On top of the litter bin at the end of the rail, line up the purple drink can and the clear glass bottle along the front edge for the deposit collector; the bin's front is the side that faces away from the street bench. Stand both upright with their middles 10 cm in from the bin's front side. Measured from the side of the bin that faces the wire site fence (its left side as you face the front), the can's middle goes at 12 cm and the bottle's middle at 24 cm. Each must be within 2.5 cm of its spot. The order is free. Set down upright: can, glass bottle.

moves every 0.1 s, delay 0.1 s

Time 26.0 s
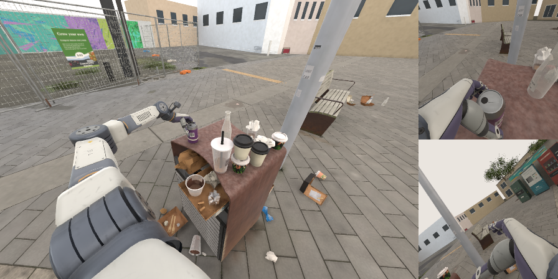C536 R622581237493511599595471510096t515488623i521606624m504606625r487607622l472604602e548617135 L475609432552584482468500405085t515503625i521404626m504404625r488403622l473403606e412566341 E546536

L509462498500497500500
L518459496500495501500
L529460493500491502500
L536466491500487503500
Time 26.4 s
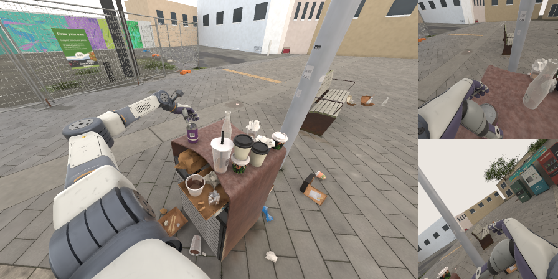C536 R622581237493511599595471510096t515488623i521606624m504606625r487607622l472604602e548617135 L482593431552584486475500403085t515503625i521404626m504404625r488403622l473403606e411561342 E546536

L541469491500484504500
L543471491500484503500
L543472492500484503500
L541474492500485503500
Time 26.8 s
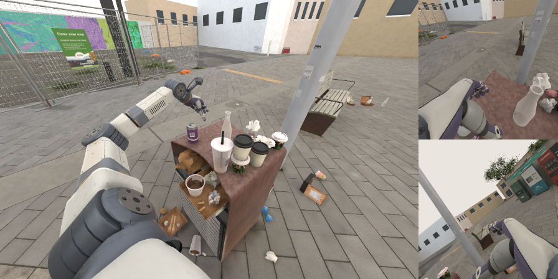C536 R622581237493511599595471510096t515488623i521606624m504606625r487607622l472604602e548617135 L500580427549587498498499400085t515503625i521404626m504404625r488403622l473403606e422571348 E546536

L538476492500486503500
L534478492500488503500
L528482494500490502500
L524485495500492502500
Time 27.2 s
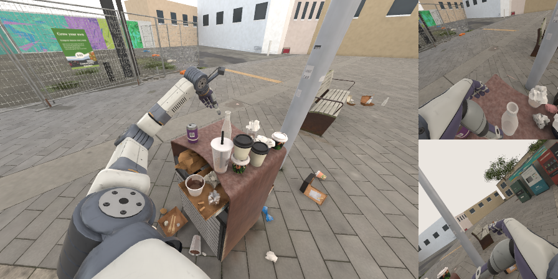C536 R622581237493511599595472510096t515488623i521606624m504606625r487607622l472604602e548617135 L514571424546589507516499401085t515503625i521404626m504404625r488403622l473403606e439574355 E546536

L518489496500494502500
L513492497500496501500
L507496499500497500500
L502499500500499500500
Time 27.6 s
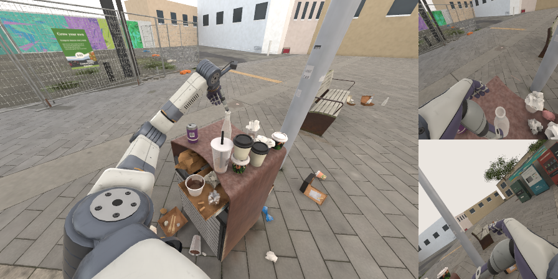C536 R622581237493511599595472510096t515488623i521606624m504606625r487607622l472604602e548617135 L520567423544589510523499403085t515503625i521404626m504404625r488403622l473403606e447574358 E546536

hold
hold
hold
L508511500t500496500i500505500m500506500r500506500l500505502
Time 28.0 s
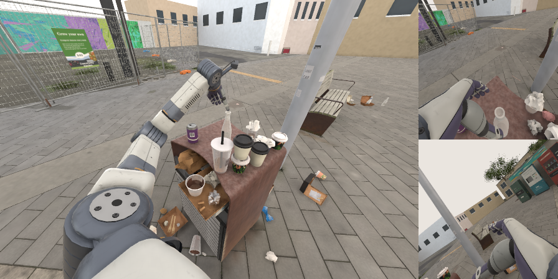C536 R622581237493511599595471510096t515488623i521606624m504606625r487607622l472604602e548617135 L520567423544589510523499403085t515503625i521404626m504404625r488403622l473403606e447574358 E546536

L514523500t500490500i500511500m500512500r500512500l500511503
L513529500t500490500i500511500m500512500r500512500l500511503
L508529501t500491500i500509500m500505500r500505500l500505501
L503525500t500498500m500504500r500504500l499499499
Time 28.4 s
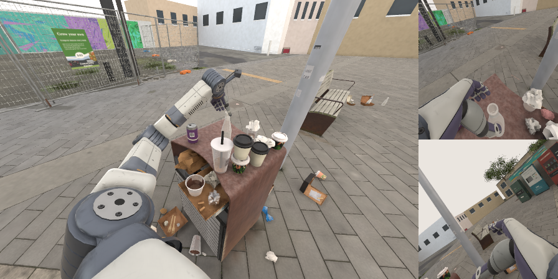C536 R622581237493511599595472510096t515488623i521606624m504606625r487607622l472604602e548617135 L525578423544589510523499403063t515493625i521415626m504415625r488415622l473417611e448578357 E546536

L500521499t500498500l499497498e492505497
L500512500t500498500l499496498
Ll499496498
Lt500501500l499497498
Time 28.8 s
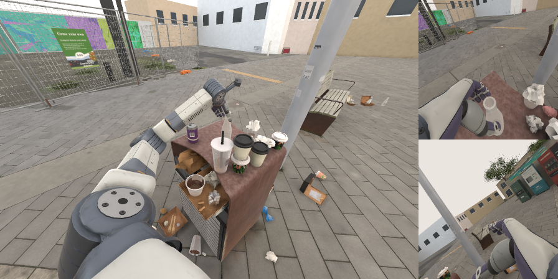C536 R622580237493511599595472510096t515488623i521606624m504606625r487607622l472604602e548617135 L525584423544589510523499403058t515491625i521418626m504418625r488417622l473417611e446580356 E546536

Lt500496500i500503500m500502500l499498498
Li500506500m500506500r500506500
Lt500489500i500512500m500512500r500512500l499504498
Lt500489500i500512500m500512500r500512500l500509499
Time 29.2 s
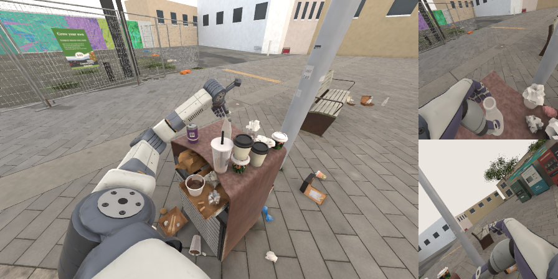C536 R622580237493511599595471510096t515488623i521606624m504606625r487607622l472604602e548617135 L525583423544589510523499403047t515486625i521424626m504423625r488422622l473417609e446580356 E546536

Lt500489500i500513500m500512500r500512500l500512500
Lt500488500i500513500m500512500r500513500l500513500
Lt500488500i500507500m500510500r500511500l500512500
Lt500494500i500502500m500505500r500506500l500510500
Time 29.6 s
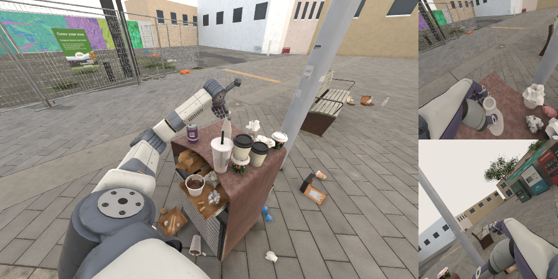C536 R622580237493511599595471510096t515488623i521606624m504606625r487607622l472604602e548617135 L525583423544589510523499403023t515475626i522436627m504437626r488438622l472433609e446580356 E546536

Lt500494498i499506498m500501499r500506500l500509500
Lt501488496i499510497m500502498
Lt501481494i499514496m500505498
L500499500t502479494m500505498
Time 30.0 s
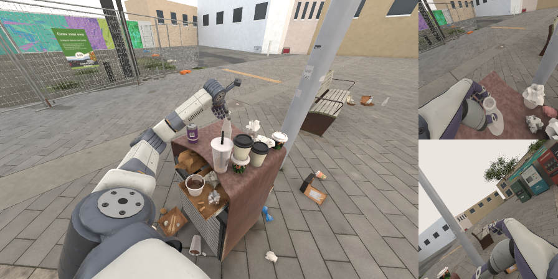C536 R622580237493511599595472510096t515488623i521606624m504606625r487607622l472604602e548617135 L525583423544589510523499403021t515474625i521437626m504437625r488444622l472442609e446580356 E546536

L500494500i499515496m501506498r500501500l500501500
L500488500
L499481500l500501500
L499478499t502479494i499514495
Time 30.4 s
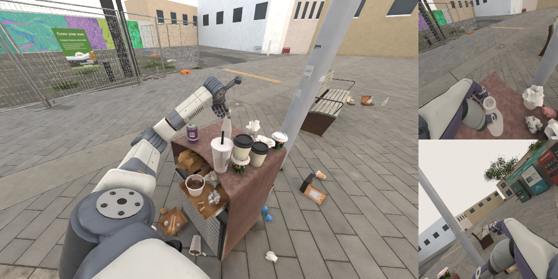C536 R622580237493511599595472510096t515488623i521606624m504606625r487607622l472604602e548617135 L525579423543590510523499403021t515473625i521437627m504438626r488445622l472443609e447578357 E546536

L499484499
hold
hold
hold
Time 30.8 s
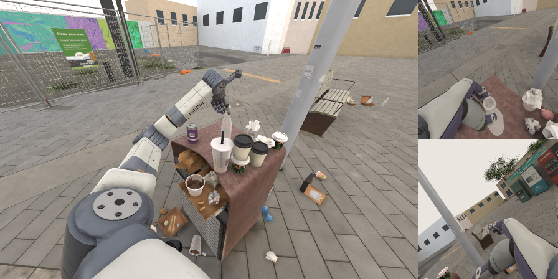C536 R622580237493511599595472510096t515488623i521606624m504606625r487607622l472604602e548617135 L525576423544589510523499403021t514473625i522437626m504438626r488445622l472443609e448577357 E546536

L494499496500497500500
L486499491500494500500
L478499488500492500500
L473500486500490500500
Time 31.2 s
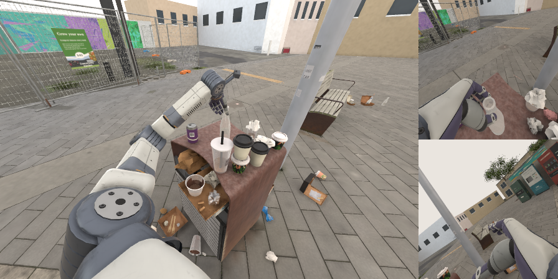C536 R622580237493511599595472510096t515488623i521606624m504606625r487607622l472604602e548617135 L520576420543589513530499405021t514473625i522437626m504438626r488445622l472443609e444577356 E546536

L468500482500487500500
L464502479500485501500t504479494e468492490
L465503480500485501500
L469505482500487500500
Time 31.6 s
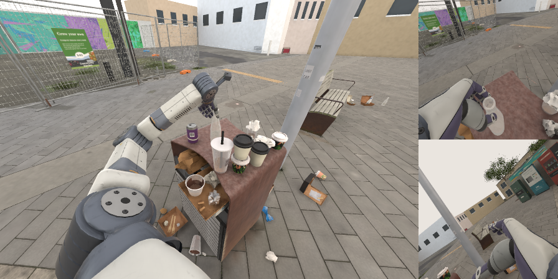C536 R622580237493511599595471510096t515488623i521606624m504606625r487607622l472604602e548617135 L505577413539590522549500413021t515473625i522437626m504438626r488445622l472443609e431574352 E546536

L475508486499490500500
L481510490499492500500
L487511493499494500500
L492509495500497500500
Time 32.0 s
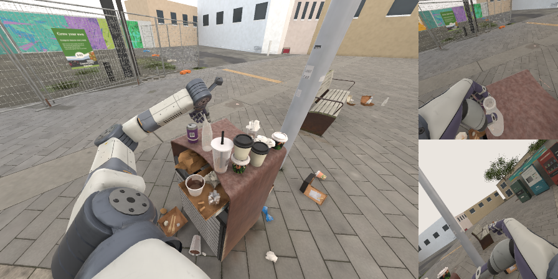C536 R622580237493511599595472510096t515488623i521606624m504606625r487607622l472604602e548617135 L496581408536589526560499420021t515473625i522437626m504438625r488445622l472443609e422571348 E546536

L496508497
L498507498
L499504500
hold
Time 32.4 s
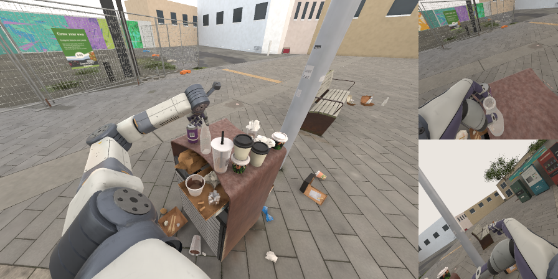C536 R622580237493511599595471510096t515488623i521606624m504606625r487607622l472604602e548617135 L495584407536589527560500420021t516474625i522437626m504438625r488445622l472443609e420570347 E546536

hold
L500501500t502484496i499511497m500504499
Lt501495499i500504499m500501499
Lt500501500i500499500m500499500r500499500l500499500
Lt500503500i500497500m500497500r500496500l500496500
Lt500505500i500495500m500495500r500494500l500494500
Lt500515499i499481498m500484500r500482500l499480500
Lt500524498i499475498m500480500r500469500l499471500
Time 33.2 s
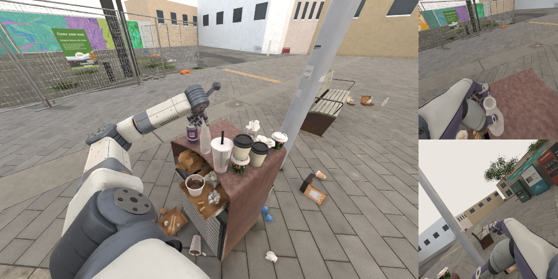C536 R622581237493511599595472510096t515488623i521606624m504606625r487607622l472604602e548617135 L495584407536589527560500420030t516478625i522433627m504434625r488440622l472438609e420570347 E546536

Lt500516499i499480499m500480500l500477500
Li500491500l501486498
Lt499500500
L500498500
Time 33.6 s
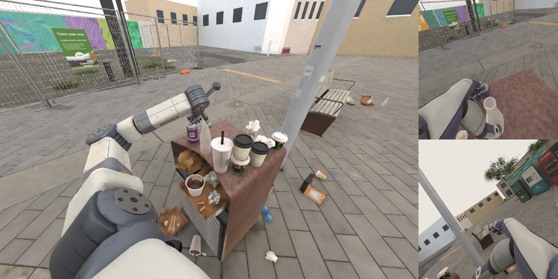C536 R622580237493511599595472510096t515488623i521606624m504606625r487607622l472604602e548617135 L495584407536589527560500420070t516497624i521410625m504412626r488411622l472411609e420570347 E546536

L500490500m500499500l500498500
L500479500
L499467499
L496459495l501500500
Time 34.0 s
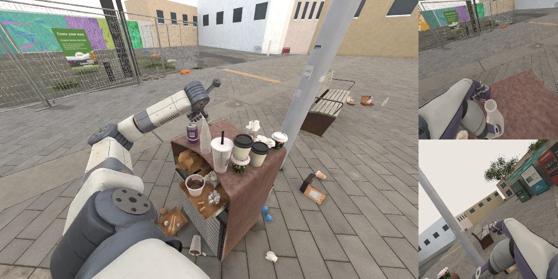C536 R622580237493511599595471510096t515488623i521606624m504606625r487607622l472604602e548617135 L495578407536589527560499420070t515496624i521411625m504411626r488411622l472408608e423570349 E546536

L486462484500499501500
L476470473
L471481468
L471488468
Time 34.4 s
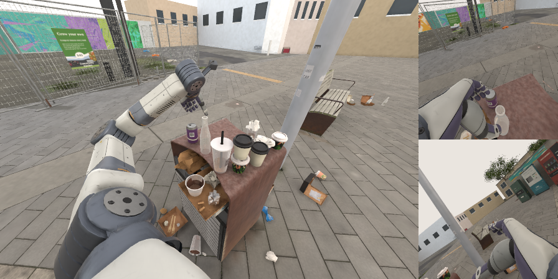C536 R622581237493511599595472510096t515488623i521606624m504606625r487607622l472604602e548617135 L488563399535590527561500421070t515496624i521411625m504411626r488411622l473408608e416563345 E546536

L476492472499501500500e454439457
L481493476e468452461
L489497487499500500500e483477477
hold
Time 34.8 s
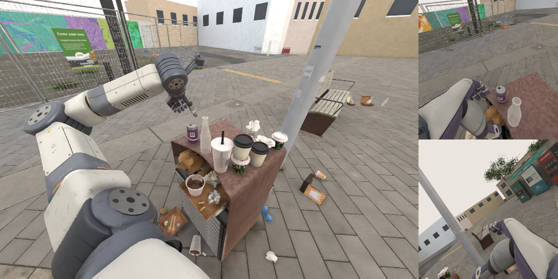C536 R622580237493511599595471510096t515488623i521606624m504606625r487607622l472604602e548617135 L479560389535590527561500421070t515496624i521411625m504411626r488411622l473408608e402543331 E546536

hold
hold
hold
L500499499
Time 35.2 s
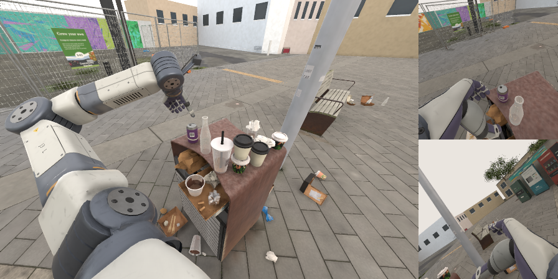C536 R622580237493511599595472510096t515488623i521606624m504606625r487607622l472604602e548617135 L478560388535590526561500421070t515496624i521411625m504411626r488411622l473408608e402543330 E546536

hold
hold
hold
hold
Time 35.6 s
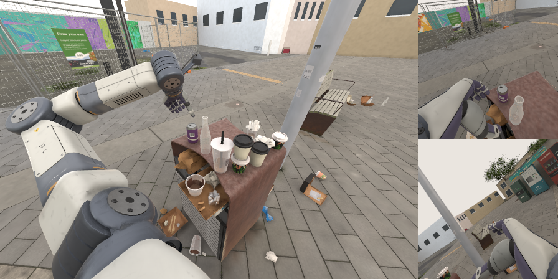C536 R622580237493511599595471510096t515488623i521606624m504606625r487607622l472604602e548617135 L478560388535590526561500421070t515496624i521411625m504411626r488411622l473408608e402543330 E546536

hold
hold
hold
hold
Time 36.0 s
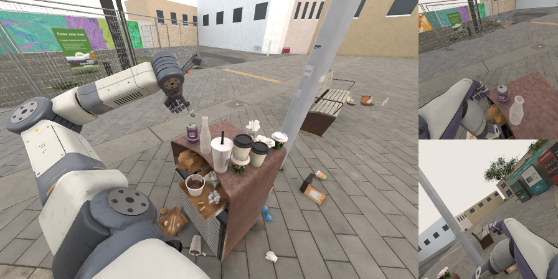C536 R622580237493511599595471510096t515488623i521606624m504606625r487607622l472604602e548617135 L478560388535590526561500421070t515496624i521411625m504411626r488411622l473408608e402543330 E546536

hold
hold
hold
hold
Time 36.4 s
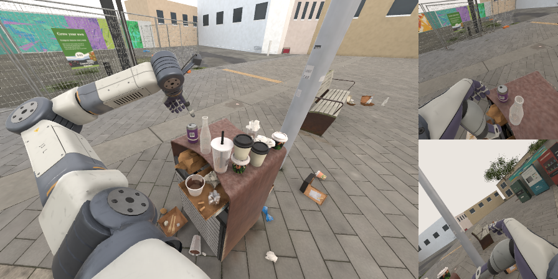C536 R622580237493511599595471510096t515488623i521606624m504606625r487607622l472604602e548617135 L478560388535590526561500421070t515496624i521411625m504411626r488411622l473408608e402543330 E546536

done
